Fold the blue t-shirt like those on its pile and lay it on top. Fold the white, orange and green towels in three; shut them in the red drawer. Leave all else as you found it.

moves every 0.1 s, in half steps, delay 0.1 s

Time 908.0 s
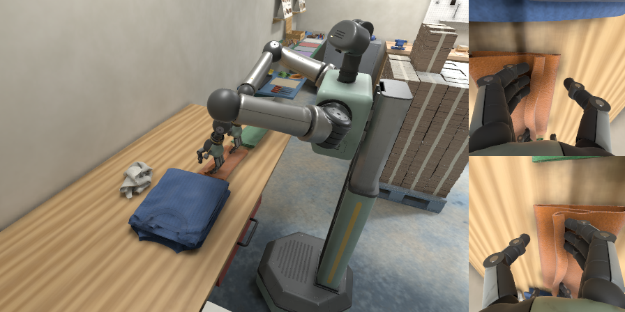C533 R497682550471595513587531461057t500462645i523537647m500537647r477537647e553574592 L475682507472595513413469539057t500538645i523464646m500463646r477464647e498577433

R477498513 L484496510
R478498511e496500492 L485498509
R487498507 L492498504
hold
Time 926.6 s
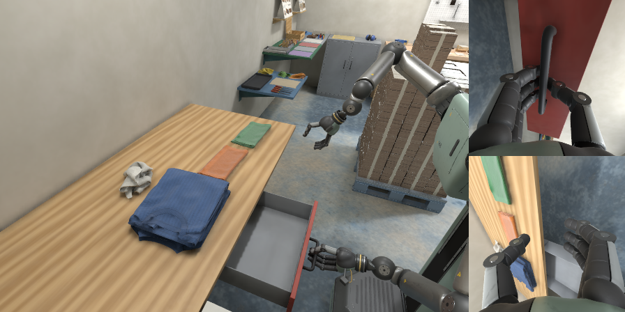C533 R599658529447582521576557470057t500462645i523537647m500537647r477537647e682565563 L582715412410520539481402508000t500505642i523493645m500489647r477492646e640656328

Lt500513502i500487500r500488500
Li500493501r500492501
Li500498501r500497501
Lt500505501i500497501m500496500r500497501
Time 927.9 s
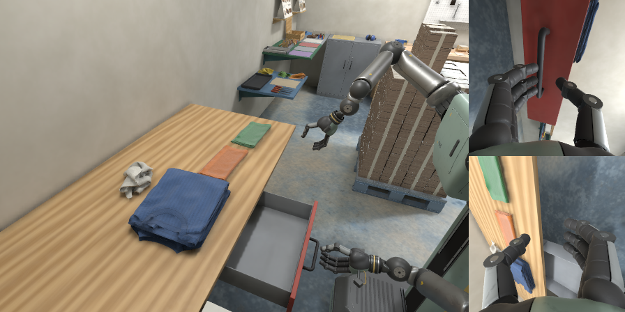C533 R596658527451584521579553470056t500463645i523536647m500536647r477536647e677564560 L592709408410522539480402508030t500525645i523477646m500477646r477477647e649653321

R486506492494500488500t500501500i500498500m500498500r500499500 L467406519494500488500m500499500r500499500
R489508491496500489500r500499500 L452416528492502481500t500503500i500497500m500497500r500498500
R489506488496500489500r500498500 L444428535492502478500t500502500i500499500m500499500
R488506490496500489500i500499500m500499500 L450446537490502477500t500502500i500498500m500498500r500498500
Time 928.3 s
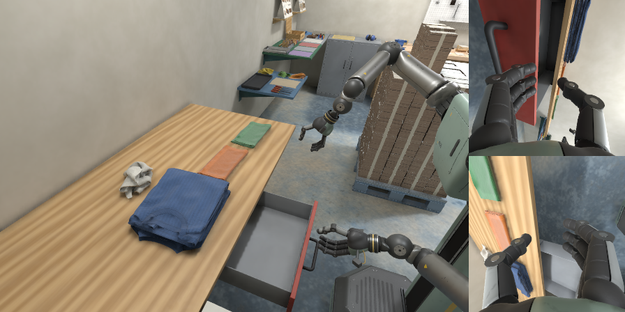C533 R593660525459589518583545468052t500464645i523534647m500534647r477535647e673564557 L584689412413533538470406513035t500527645i523474647m500474646r477474647e644642315

R486506492495500491500 L459462539490502477500i500499500
R488506493495502491500t500501500 L466472537491502480500e451454504
R489506494495502493500t500505499i500497500m500498500r500498500 L476480527492500484500t500501500i500499500m500499500r500499500e455454505
R493504497498500496500t500501500i500499500m500499500r500499500 L487488523494500488500
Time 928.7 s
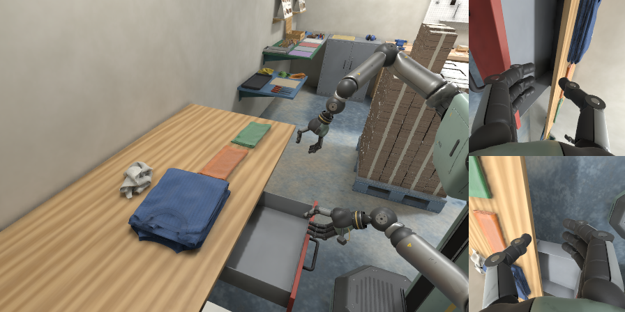C533 R590662523467593515587536466052t500465645i523534647m500534647r477533647e668565553 L573680420420549535455413519039t500529645i523473647m500473647r477473647e634633316

R495502496498500496500t500501500i500499500m500499500 L491492521495502491500
R495504496498502496500 L493494522496502489500
R493504497498502496500 L490494522496502489500
R491504498498500496500i500499500m500499500r500499500 L488494518495502491500
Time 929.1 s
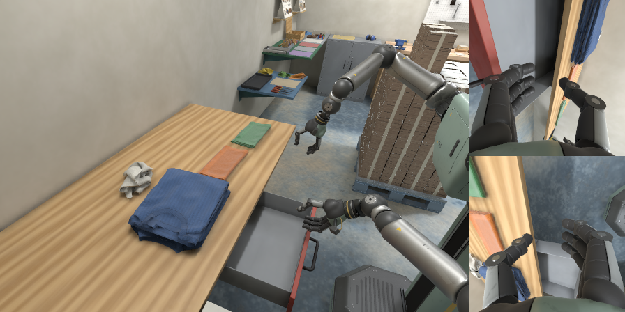C533 R588663521470594513588533464049t500466645i523532647m500533647r477532647e665566551 L570678425424556533448417522040t500530645i523472647m500472647r477472647e627629318

R493504497497500495500 L487494523494502488500t500501500m500499500r500499500
R493504497497502495500 L487494526494500485500e443522567
R491504495497502495500m500499500 L484494526491498485500e433514577
R491506495497500495500 L482494526491500485500e440504578
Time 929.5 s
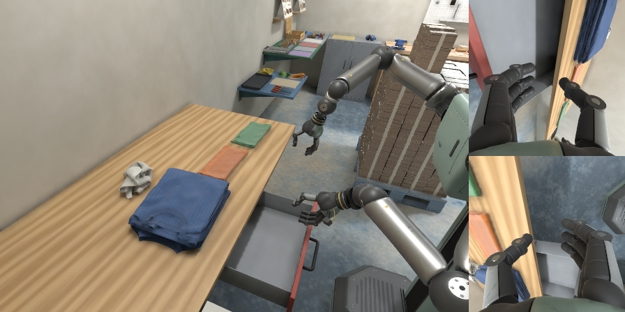C533 R585664521474596512588528463048t500466645i523532647m500532647r477532647e662567549 L566676430429563532442423525041t500530645i523472647m500472647r477472647e619632327

R490506497497500495500 L482492529492500484500i500499500e444494576
R487506494496502492500t500501500i500499500m500499500r500499500 L480490538489500478500e436478587
R483506492496502489500 L478488547487500474500e429448592
R482508491496500489500 L476488550485500470500e430412590
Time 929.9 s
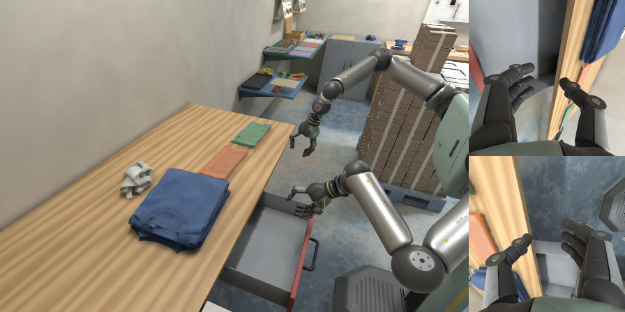C533 R582666519479597509590523462048t500466645i523532647m500532647r477532647e659568546 L562674437438573528433432529041t500530645i523471647m500471647r477471647e606630344

R482508491495500491500i500499500m500499500r500499500 L474488551484500469500e440402588
R485506490495500491500t500501500 L476486550484500469500e456410587
R485506490495500491500i500499500r500499500 L479484552485500468500e468422592
R485506490496500492500t500503500i500498500m500499500r500498500 L482486552487500469500e478430595
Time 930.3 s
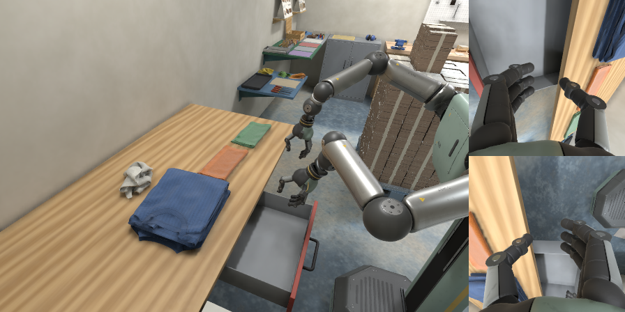C533 R578668518486599506591515461046t500467645i523531647m500531647r477531647e653571540 L557673446454587520421450535041t500530645i523471647m500471647r477471647e593611363

R485506490497500490500t500501500i500499500r500499500 L483490553485500468500e485434606
R485504490496500489500t500501500m500499500 L486492550485500468500e495442612
R486502492495500491500t500501500i500499500r500499500 L490492548487500469500e506448620
R489502491496500492500m500499500 L494494546487500469500e518450627
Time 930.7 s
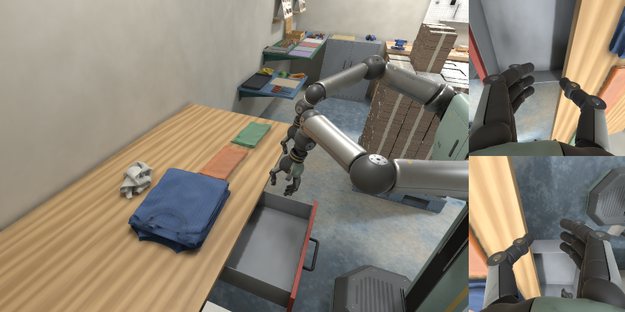C533 R574670515495600502592505461044t500468645i523530647m500530647r477530647e647574532 L552671459480598508410479539041t500530645i523471647m500471647r477471647e590596385

R491502493496500492500 L499498540487500472500e531464637
R493498492498500493500 L499492530491500480500e534478617
L500492516e521490563
L502496501
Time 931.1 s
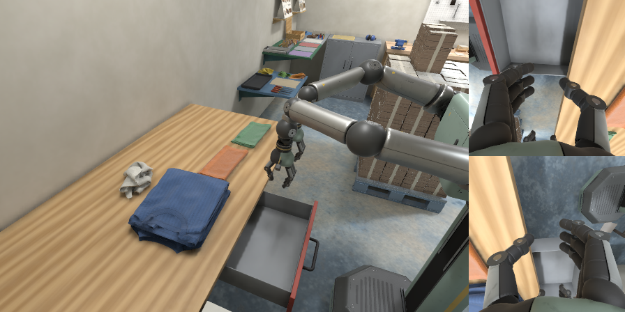C533 R571670514501600500592499461043t500469645i523529647m500529647r477529647e643576525 L552671467500600500408500540041t500530645i523471647m500471647r477471647e595587411

R504498498
hold
hold
hold
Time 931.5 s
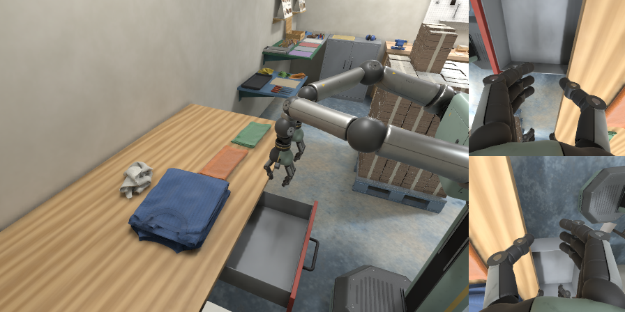C533 R571670513501600500592499461043t500469645i523529647m500529647r477529647e643576525 L551670468501600499408501540041t500530645i523471647m500471647r477471647e596587413

R504500501 L507502498
hold
R504498498
hold
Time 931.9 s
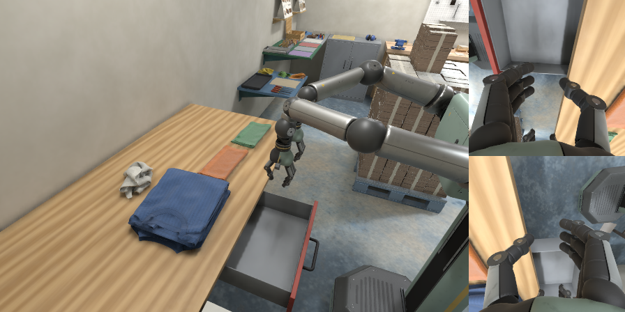C533 R571670514501600500592499461043t500469645i523529647m500529647r477529647e643576525 L552670468501600499408502540041t500530645i523471647m500471647r477471647e596587412

hold
hold
B504500500
B510500499
B518500498
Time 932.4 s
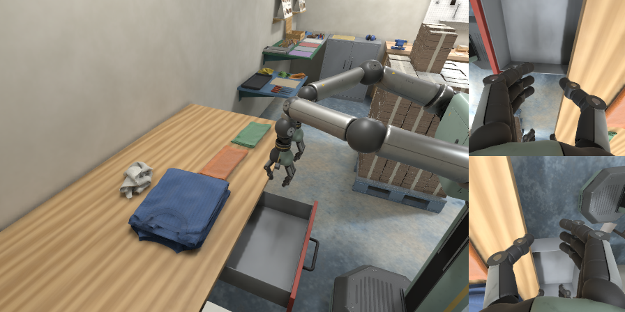C533 R571670514501600500592499461043t500469645i523529647m500529647r477529647e642576525 L551670468501600499408501540041t500530645i523471647m500471647r477471647e595587412

R499502502498500499500 B525500498
L497502500 B530500497
B535500497
B540501496
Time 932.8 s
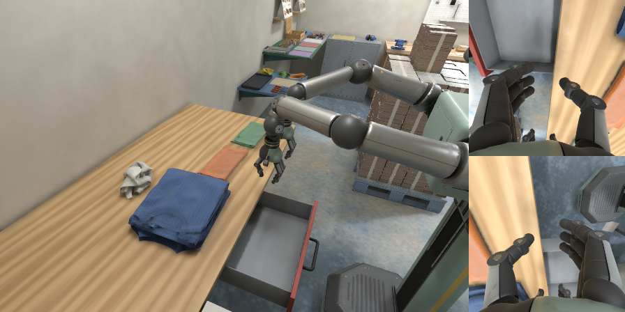C533 R560670519502600499592498460043t500469645i523529647m500529647r477529647e633577529 L540671474501600499409502541041t500530645i523471647m500471647r477471647e586587418

B544501496
B547500496
B548500496
B548500495
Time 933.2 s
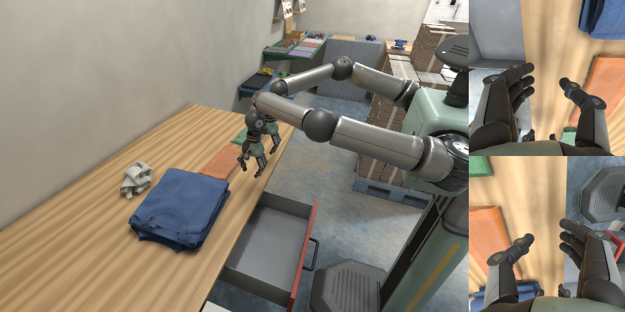C533 R543670528502600499591498459043t500469645i523529647m500529647r477529647e617576537 L522670483501600499409501542041t500530645i523471647m500471647r477471647e568587426

B547500495
B545500496
B542501496
B539501496
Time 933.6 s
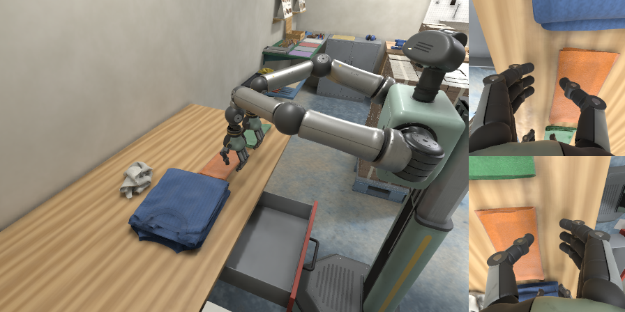C533 R525670539502600499591498458043t500469645i523529647m500529647r477529647e599576547 L504670494501600499410502543041t500530645i523471647m500471647r477471647e548587435

B535500497
B529500498
B523500498
B516500498
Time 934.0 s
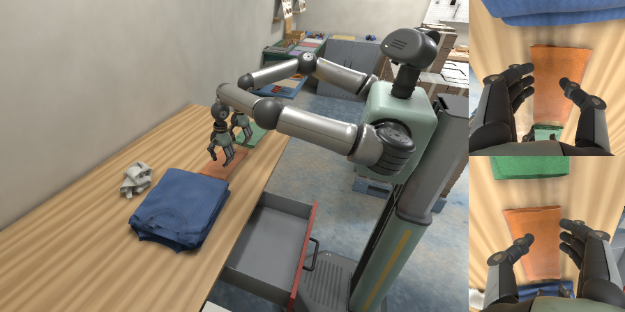C533 R512670546502600499590498457043t500469645i523529647m500529647r477529647e585576553 L490671501502600499410502544041t500530645i523471647m500471647r477471647e533587442

B509500499
hold
hold
hold
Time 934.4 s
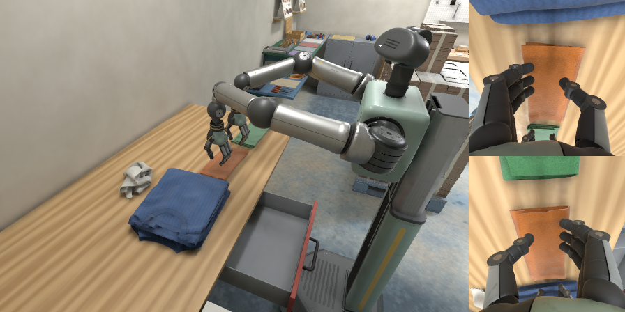C533 R510670547502600499590498457043t500469645i523529647m500529647r477529647e582576556 L488670503501600499410502544041t500530645i523471647m500471647r477471647e529587444

hold
hold
hold
hold
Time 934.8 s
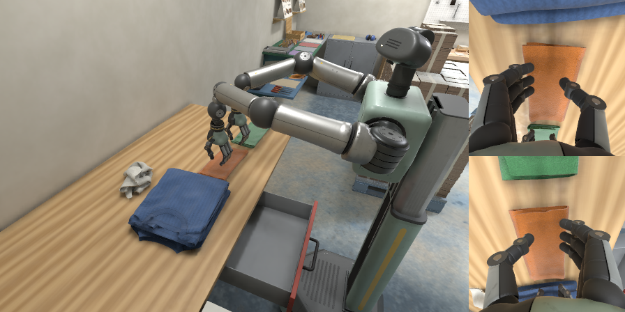C533 R510670547502600499590498457043t500469645i523529647m500529647r477529647e582576555 L488670503501600499410502544041t500530645i523471647m500471647r477471647e529587445

hold
R498510499 L498510499
R493526499 L493524499e508510522
R490532503 L491532498e508510522
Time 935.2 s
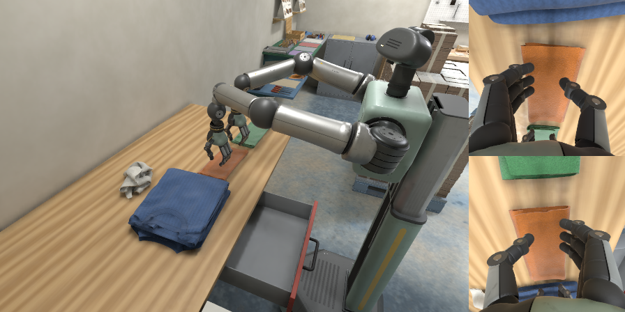C533 R509672547502600499590498457043t500469645i523529647m500529647r477529647e581577555 L487672503501600499410502544041t500530645i523471647m500471647r477471647e530588445

R492530504 L491528498500498500500e510508523
R496530499 L496530499e510510523
R498530499 L497528498e509512520
R500530500 L500530497
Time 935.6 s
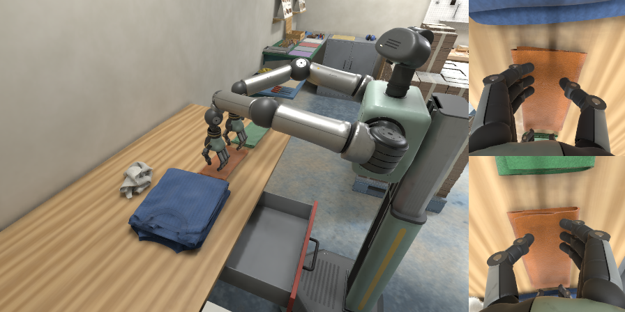C533 R507679547502600499590498457043t500469645i523529647m500529647r477529647e579582552 L485679503502600499410502543041t500530645i523471647m500471647r477471647e531589448

R502532501 L501530498
R503532500 L502532497500498500500
R503528500 L504530498
R504516498 L504516498
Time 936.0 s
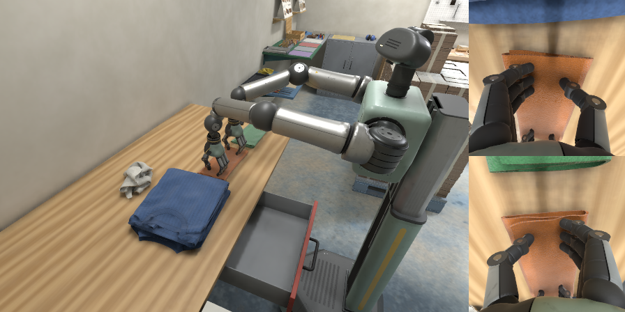C533 R506686548502600499590498457042t500469645i523529647m500529647r477529647e577587551 L484686503502600499410502543041t500530645i523471647m500471646r477471647e531592450

R504508498
L504510498
hold
Ri500499500
R504506498t500501500r500499500 L504506498t500499500r500501500
